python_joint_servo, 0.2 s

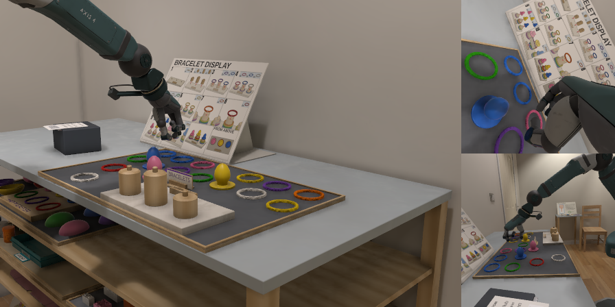R joints -47 30 92 18 -21, 497 468 878, 21 -10 -97, 44 90 0, 6, tips 17 31 106, 18 61 107, 6 43 74. Torso joints 489. Base. Camera 551 -781 1135, 7 97 -23, 100 -7 0
arm.servo_j([-0.817, 0.531, 1.614, 0.317, -0.374])
arm.gripper.move(0.006)
arm.move_thumb(0.017, 0.031, 0.106)
arm.move_index(0.018, 0.061, 0.107)
arm.move_middle(0.006, 0.043, 0.074)
torso.move(0.489)
base.move(0.000, 0.000, 0.000)

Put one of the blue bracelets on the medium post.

arm.servo_j([-0.839, 0.612, 1.538, 0.300, -0.413])
arm.move_thumb(0.017, 0.032, 0.106)
arm.move_index(0.017, 0.062, 0.108)
base.move(0.000, 0.000, -0.001)
